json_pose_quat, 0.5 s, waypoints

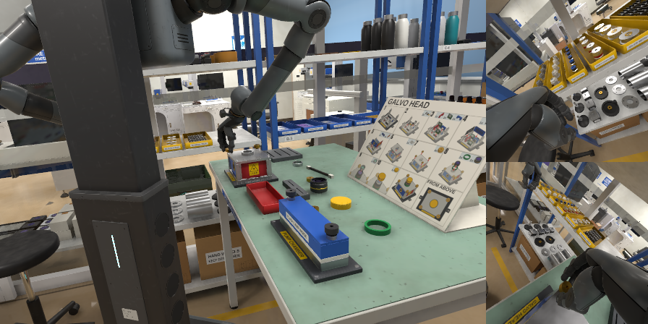R 397 -97 106, 0 0 -100, 59 80 0, 22, tips 17 27 124, 25 65 125, 6 66 125, -13 40 67. L 301 375 88, 0 -1 -100, -71 -70 1, 12, tips 16 -32 123, 25 -61 124, 6 -61 125, -13 -40 67. Base. Camera -687 -522 377, 91 31 -28, 30 -95 -8
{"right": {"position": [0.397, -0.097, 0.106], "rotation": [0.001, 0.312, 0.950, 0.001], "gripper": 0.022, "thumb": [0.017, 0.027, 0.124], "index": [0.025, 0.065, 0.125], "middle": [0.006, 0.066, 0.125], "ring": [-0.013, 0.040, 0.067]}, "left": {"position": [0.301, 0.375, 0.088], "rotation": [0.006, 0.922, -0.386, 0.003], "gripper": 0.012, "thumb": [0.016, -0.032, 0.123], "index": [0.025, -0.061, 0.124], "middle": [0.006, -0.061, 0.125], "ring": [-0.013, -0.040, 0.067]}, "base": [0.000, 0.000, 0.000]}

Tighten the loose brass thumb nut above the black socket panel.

{"right": {"rotation": [0.000, 0.390, 0.921, 0.001], "gripper": 0.000, "thumb": [0.023, 0.069, 0.103], "index": [0.023, 0.042, 0.115], "middle": [0.006, 0.045, 0.114], "ring": [-0.013, 0.040, 0.064]}, "left": {"middle": [0.006, -0.061, 0.124]}}
